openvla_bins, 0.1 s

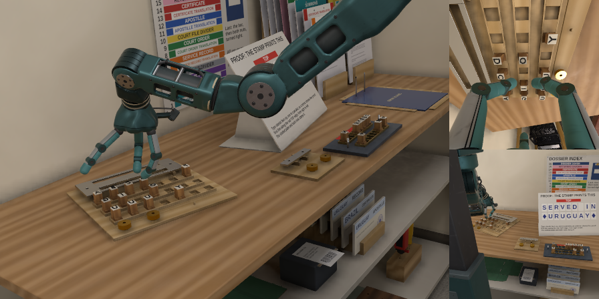R -196 46 1198, -5 96 26, 3 26 -97, 91, tips 0 -24 152, 21 12 152, -99 57 134. Base. Camera 519, -8 -94 -34

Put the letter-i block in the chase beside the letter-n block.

120 134 125 127 127 127 156 128 128 128 128 128 128 128 128 128 128 128 128
